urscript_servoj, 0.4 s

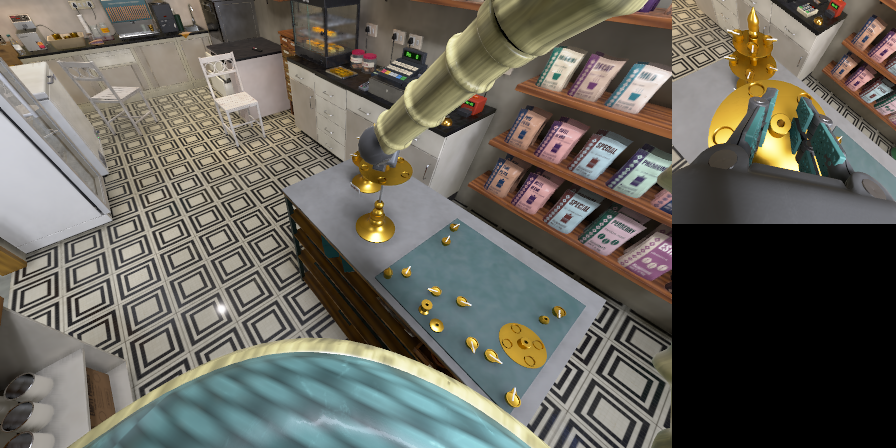R joints 136 -10 35 103 64 40 128, 824 147 1195, 79 1 -62, 1 -100 0, 28. Torso joints 800. Base. Camera 124 30 1647, 62 26 -74, 39 -92 0
servoj([2.3754, -0.1737, 0.6122, 1.7993, 1.1184, 0.7018, 2.2336])
rq_move(191)
set_torso([0.800])
set_base([0.000, 0.000, 0.0000])

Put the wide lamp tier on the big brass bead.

servoj([2.3653, -0.1740, 0.6117, 1.8038, 1.0987, 0.7106, 2.2508])
rq_move(255)
set_base([0.000, 0.000, -0.0003])
